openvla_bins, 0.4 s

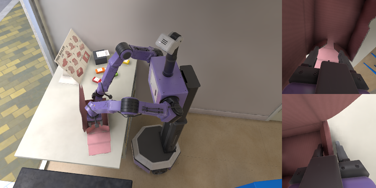R -372 77 1640, -45 61 65, -18 -78 60, 44. L -321 217 1469, -6 61 79, 98 -10 15, 67. Base. Camera 1394, 5 -61 -79

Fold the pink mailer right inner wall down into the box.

127 127 128 131 128 128 97 128 128 128 128 128 128 179 128 128 128
